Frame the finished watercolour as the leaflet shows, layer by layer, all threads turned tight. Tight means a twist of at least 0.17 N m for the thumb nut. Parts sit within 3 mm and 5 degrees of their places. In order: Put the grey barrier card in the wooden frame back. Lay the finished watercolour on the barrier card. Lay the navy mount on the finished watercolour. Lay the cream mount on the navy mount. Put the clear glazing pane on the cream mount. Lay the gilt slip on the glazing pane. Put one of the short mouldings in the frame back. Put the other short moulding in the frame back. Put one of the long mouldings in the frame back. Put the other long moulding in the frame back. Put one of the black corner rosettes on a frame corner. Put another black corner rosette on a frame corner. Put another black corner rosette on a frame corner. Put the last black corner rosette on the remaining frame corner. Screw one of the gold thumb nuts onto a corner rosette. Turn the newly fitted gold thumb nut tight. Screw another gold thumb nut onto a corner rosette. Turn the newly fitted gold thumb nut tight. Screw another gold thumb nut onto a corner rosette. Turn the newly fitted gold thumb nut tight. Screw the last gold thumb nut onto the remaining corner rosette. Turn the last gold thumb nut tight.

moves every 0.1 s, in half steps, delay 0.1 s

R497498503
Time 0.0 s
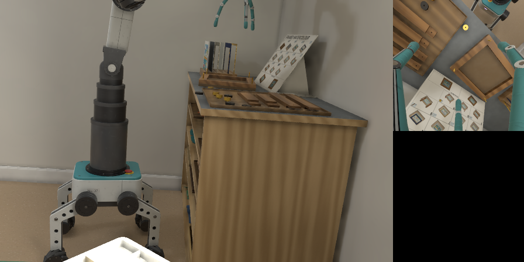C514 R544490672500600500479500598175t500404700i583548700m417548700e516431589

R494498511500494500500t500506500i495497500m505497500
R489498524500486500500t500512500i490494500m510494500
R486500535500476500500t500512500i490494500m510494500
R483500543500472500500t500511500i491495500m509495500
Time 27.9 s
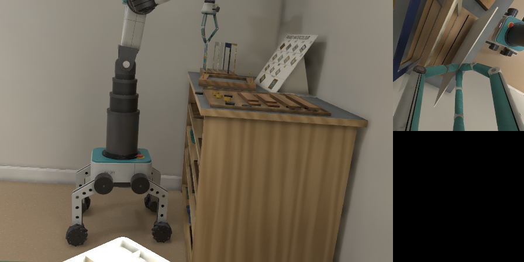C514 R517509810500600500400500495000t500494699i504504699m496504699e522430721

R499434501
R497432500
R497444497
R497460491
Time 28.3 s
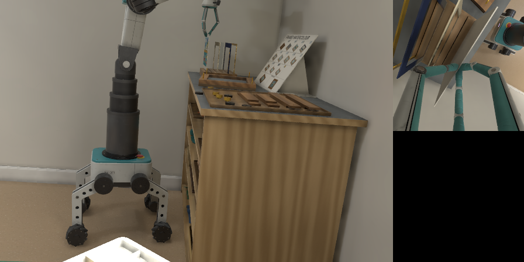C514 R517499810500600500400500495000t500494699i504504699m496504699e520426720

R498476486
R500486465e506484465
R501492434e516486435
R504494398e525486403
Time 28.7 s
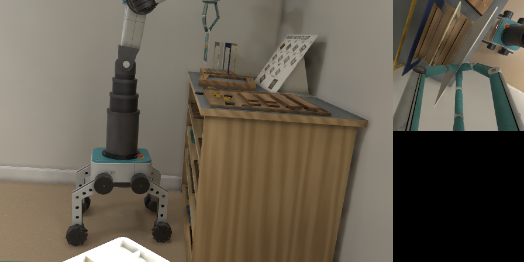C514 R517494807500600500400500495000t500494699i504504699m496504699e520423718

R504496376e530494382
R505498367e524494371
R503498366499500501500e517496369
R502498364
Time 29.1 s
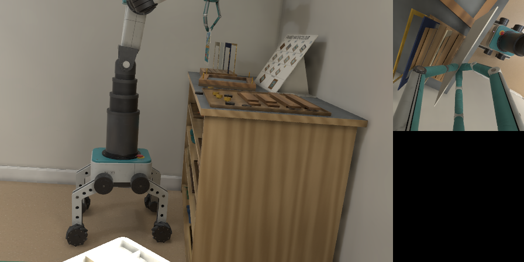C514 R518494789501600501400501495000t500494699i504504699m496504699e524421699

R503498366
R503498366
R506498366
R513500367499496501500
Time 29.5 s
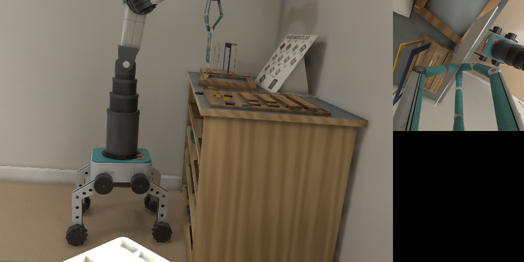C514 R519494766500600501400500495000t500494699i504504699m496504699e525421676

R523504369499490501500
R536510374497482500500e478536376
R550514380497474500500
R550514396497472500500
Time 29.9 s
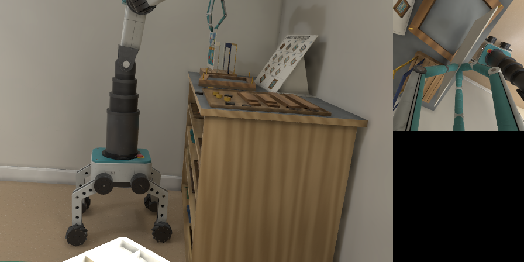C514 R523495743500600501400500491000t500494699i504504699m496504699e522426654

R544516418499476501500
R530518444497484500500
R517518471499490499500
R506518486
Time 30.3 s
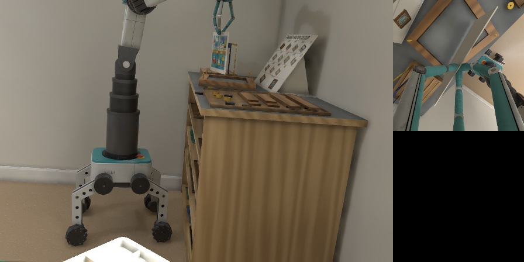C514 R531498727499600501403500477000t500494699i504504699m496504699e519433640

R502518496
R500516497
R500512500
R499506501
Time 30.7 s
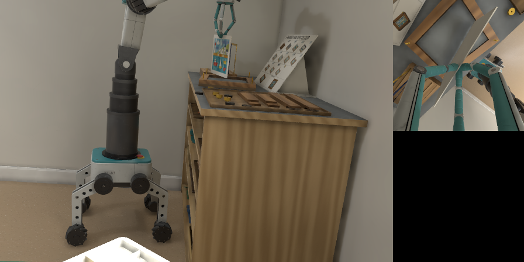C514 R532501725500600500403500475000t500494699i504504699m496504699e518435638

hold
hold
hold
R497508503
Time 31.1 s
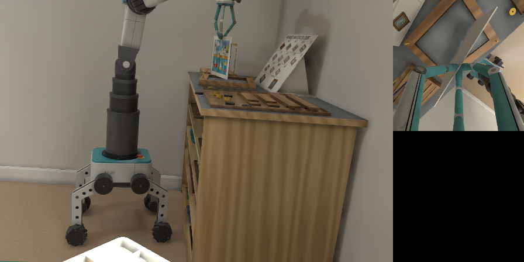C514 R532502725500600500403500475000t500494699i504504699m496504699e519435638

R497516503t501514495i485488493m516489492
R496522501501500501500
R496518501501502501500
R493512501503504500500
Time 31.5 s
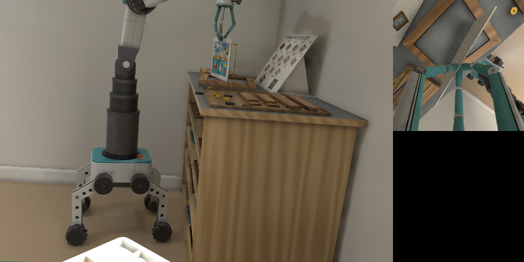C514 R532505725500600500403500475000t500494699i504503699m496504699e519436638

R490506504501508499500
R479502503501516499500
R469500505500524500500e492490494
R456500506500534500500
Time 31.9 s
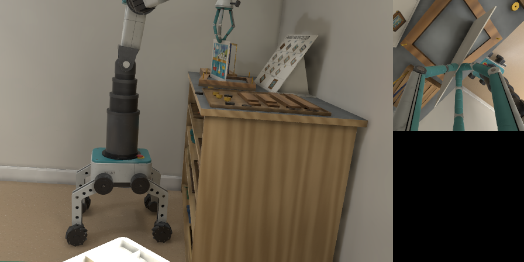C514 R531507725500600501402500479000t500494699i504503699m496503699e519437637

R449498507500540500500
R449498507500538500500
R456498506499532501500
R470498503499522501500
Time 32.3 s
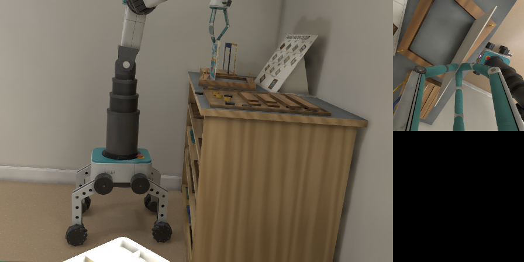C514 R524507726500600501400500499000t500494699i504503699m496503699e518434637

hold
hold
R496500501t501514494i485489492m515489492
hold
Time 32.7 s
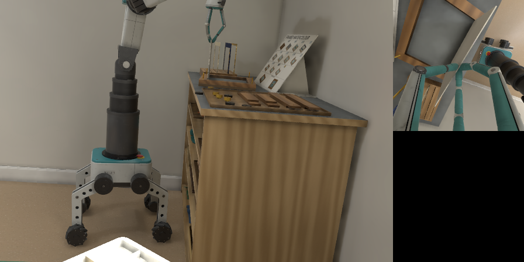C514 R520507726500600501400500509000t500494699i504503699m496503699e517433637

R499500501
R501500501501500501500t501514495
R508500500501500504500
R533502500502500517500
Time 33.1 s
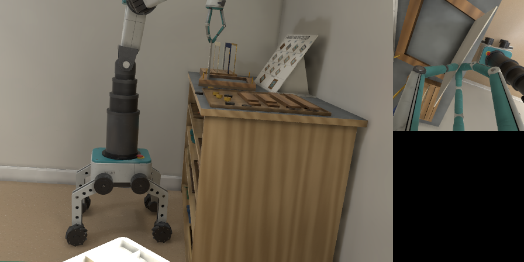C514 R520507726500600501400500509000t500493699i504503699m496503699e518434637

R560504496502500531500
R582512494503500541500
R592518493504500545500t501514495m514489493
R589526493504500543500t501514495e532550528
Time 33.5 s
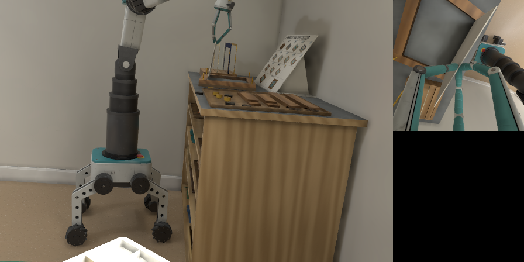C514 R527508726485599502402485509000t500493699i504503699m496503699e520439637

R587532493503500541500t501514495e533546538
R584540493503500535500t501515495
R579546494503500530500t500515494i484491492m516490492
R575552496501500521500
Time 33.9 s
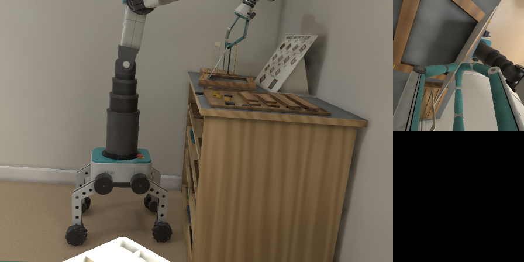C514 R541512724461592505408461508000t500493700i504503699m496503699e526447643

R568556497501500516500
R555556498
R541550497501500504500
R524538499
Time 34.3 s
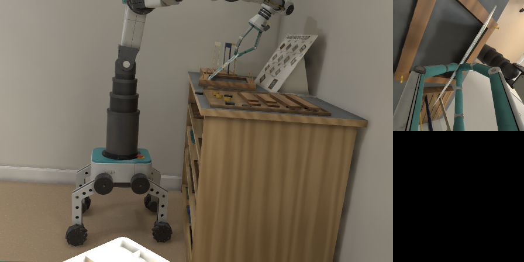C514 R553521723450587506414450508000t500493700i504504699m496504699e531454651

R513524499m516490493
R504514502i485490493
hold
hold
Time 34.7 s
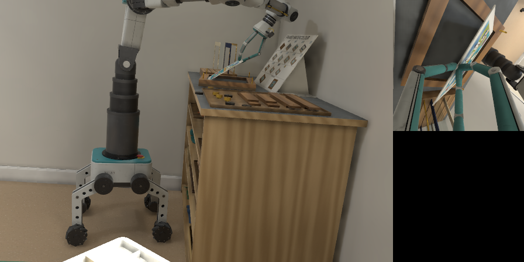C514 R557527723449586506414449508000t500491700i504503698m496503698e532457653

hold
hold
Rt500496500i504501499m496501499
R494498503499500499500i508504503m492504503
Rt500496499i509504503m491504503
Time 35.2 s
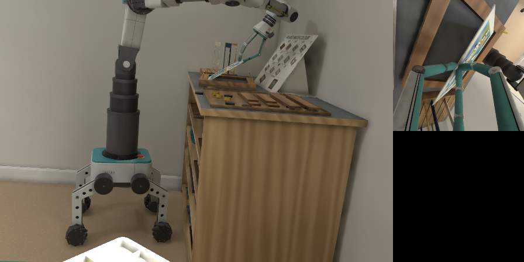C514 R557527723450586506414449508002t500489700i505503698m495503698e532457654

Ri509505503m491505503
Rt500501500i509505502m491505502
Ri509505502m491505502
Rt500502501i509505502m491505502
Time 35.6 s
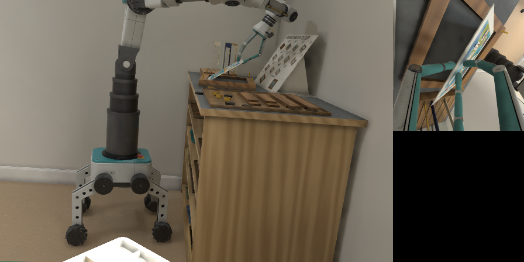C514 R557527723450586506414450508024t500487700i519511702m481511702e532457654

Rt500502500i509505502m491505502
Ri509505502m491505502
R496498501i509505501m491505501
Ri509505501m491505501
